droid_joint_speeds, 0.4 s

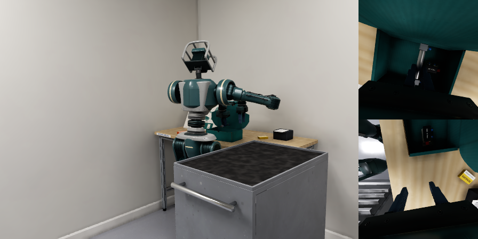R joints 61 58 -66 135 77 -99 -18, 322 -204 178, 3 1 -100, 100 1 3, 55. L joints 76 16 -92 105 -117 87 -96, 410 -4 124, 21 -1 -98, -10 -100 -1, 14. Torso joints 495. Base. Camera -1762 -1129 533, 80 59 -14, 59 -81 -3

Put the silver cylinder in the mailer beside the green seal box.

[0.00, 0.00, 0.00, 0.00, 0.00, 0.00, 0.00, 0.50, -0.03, -0.01, -0.03, -0.03, -0.04, -0.04, 0.00, 0.93, 0.000, 0.000, 0.000, 0.000]
